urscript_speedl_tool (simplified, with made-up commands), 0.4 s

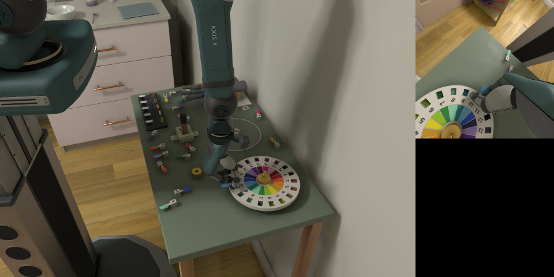R 56 668 637, 59 80 13, -78 60 -18, 0, tips 45 50 117, 20 47 121, 6 33 82. Base. Camera 1517, -1 64 77, 100 2 0

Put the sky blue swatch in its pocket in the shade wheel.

speedl(in_tool([-0.003, 0.008, 0.010, 0.00, -0.02, -0.02]), a=5)
rq_move(255)
set_thumb([0.000, 0.000, 0.000])
set_index([0.000, 0.000, 0.000])
set_middle([0.000, 0.000, 0.000])
set_base([0.000, 0.000, 0.000])
